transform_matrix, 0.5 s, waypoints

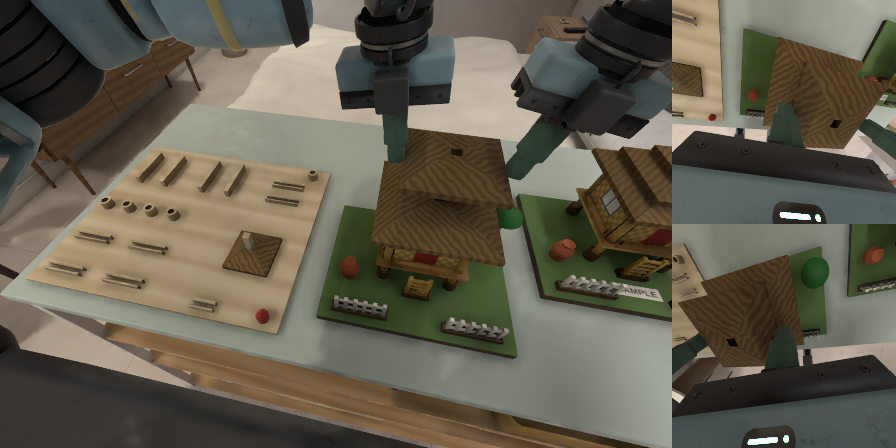R 507 -144 233, -1 17 -98, -2 -98 -17, 0. L 514 1 228, 1 -18 -98, 0 -98 18, 0. Base. Head 12 51. Camera 197 15 461, 61 13 -78, 20 -98 0
right matrix: 1.000 -0.022 -0.012 0.507 -0.019 -0.985 0.174 -0.144 -0.016 -0.173 -0.985 0.233; gripper: 0.000
left matrix: 1.000 -0.004 0.010 0.514 -0.002 -0.984 -0.176 0.001 0.011 0.176 -0.984 0.228; gripper: 0.000
base: 0.000 0.000 0.000
head: 0.201 0.892

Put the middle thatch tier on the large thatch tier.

right matrix: 1.000 -0.011 -0.008 0.506 -0.010 -0.981 0.192 -0.138 -0.010 -0.192 -0.981 0.219
left matrix: 1.000 -0.003 0.022 0.512 0.001 -0.981 -0.195 -0.004 0.022 0.195 -0.981 0.216
